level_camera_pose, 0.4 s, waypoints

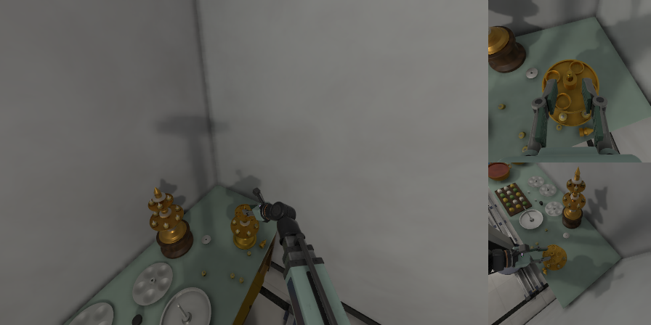R 23 631 533, -54 61 59, 74 0 67, 36. Base. Camera 909, 0 56 83, 100 0 0
R506658383446561559574500567036 B500500500

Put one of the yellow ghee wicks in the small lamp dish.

R503653368456576548574500567036
